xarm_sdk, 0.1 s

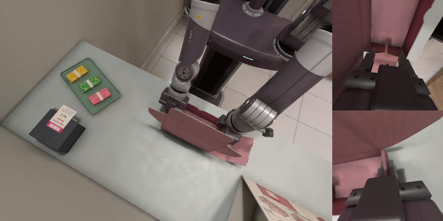R 493 -103 880, 51 0 -86, 1 -100 0, 11. L 462 102 930, 0 0 -100, -100 -1 0, 67. Base. Camera 687 -45 1488, -35 -12 -93, -47 88 7
right.set_servo_cartesian([492.5, -103.2, 880.4, 179.7, -30.8, 0.8])
right.set_gripper_position(101)
left.set_servo_cartesian([461.6, 102.2, 929.6, -179.9, 0.2, -89.3])
left.set_gripper_position(607)
base.move(0.0, 0.0, 0.0)

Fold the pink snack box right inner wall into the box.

right.set_servo_cartesian([493.2, -103.3, 876.7, 179.8, -30.8, 0.7])
right.set_gripper_position(86)
left.set_servo_cartesian([461.4, 101.9, 923.0, -179.8, 0.1, -89.3])
